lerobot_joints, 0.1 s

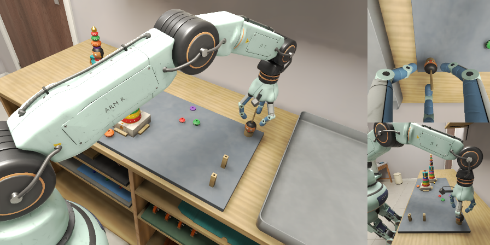R joints 21 57 48 3 68 -82, 622 -247 119, 1 0 -100, 50 87 1, 56, tips 0 -36 147, 31 18 147, -31 18 147. Torso joints 286. Base. Camera -107 -354 678, 66 35 -67, 52 -85 7
{"j1.pos": 21.4, "j2.pos": 57.2, "j3.pos": 47.8, "j4.pos": 3.1, "j5.pos": 67.9, "j6.pos": -82.4, "grip.pos": 39, "thumb_x.pos": 0.0, "thumb_y.pos": -35.8, "thumb_z.pos": 146.8, "index_x.pos": 31.2, "index_y.pos": 18.0, "index_z.pos": 146.6, "middle_x.pos": -30.7, "middle_y.pos": 17.7, "middle_z.pos": 146.9, "t1.pos": 286.2, "forward.pos": 0.0, "left.pos": 0.0, "turn_left.pos": 0.0}

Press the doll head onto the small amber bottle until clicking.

{"j1.pos": 21.1, "j2.pos": 57.8, "j3.pos": 46.1, "j4.pos": 3.1, "j5.pos": 69.1, "j6.pos": -82.0, "grip.pos": 39, "thumb_x.pos": 0.0, "thumb_y.pos": -35.7, "thumb_z.pos": 146.7, "index_x.pos": 31.7, "index_y.pos": 18.6, "index_z.pos": 146.7, "middle_x.pos": -30.8, "middle_y.pos": 17.8, "middle_z.pos": 146.9, "t1.pos": 286.2, "forward.pos": -0.1, "left.pos": 0.2, "turn_left.pos": 0.0}
